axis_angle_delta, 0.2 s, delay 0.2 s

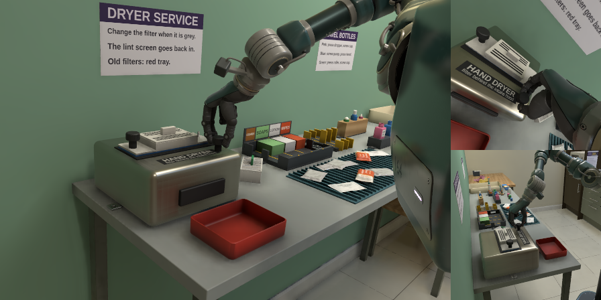R 381 -413 141, 0 -1 -100, 82 -57 0, 21, tips 14 25 124, 23 62 126, 6 60 126, -10 43 56, -22 42 50. Base. Camera 221 382 372, 17 -94 -30, -98 -20 8

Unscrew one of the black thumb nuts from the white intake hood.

position: 0.0 0.0 0.4; gripper: 2.7; thumb: 0.0 -0.4 0.0; index: 0.0 0.3 0.0; middle: 0.0 0.3 0.0; ring: 0.0 0.0 0.0; little: 0.0 0.0 0.0
base: 0.0 0.0 0.0
